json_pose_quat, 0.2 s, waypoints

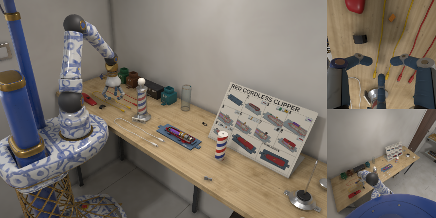R 390 191 54, 0 0 -100, 98 -21 0, 45, tips 0 -30 133, 26 15 132, -26 15 132. Base. Camera -342 -1126 872, 55 65 -52, 77 -64 1
{"arm": {"position": [0.390, 0.191, 0.054], "rotation": [0.001, 0.777, 0.630, 0.000], "gripper": 0.045, "thumb": [0.000, -0.030, 0.133], "index": [0.026, 0.015, 0.132], "middle": [-0.026, 0.015, 0.132]}, "base": [0.000, 0.000, 0.000]}

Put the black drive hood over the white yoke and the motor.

{"arm": {"position": [0.337, 0.210, 0.048], "rotation": [-0.002, 0.773, 0.634, -0.003], "thumb": [0.000, -0.030, 0.132], "index": [0.027, 0.015, 0.132], "middle": [-0.027, 0.015, 0.132]}}
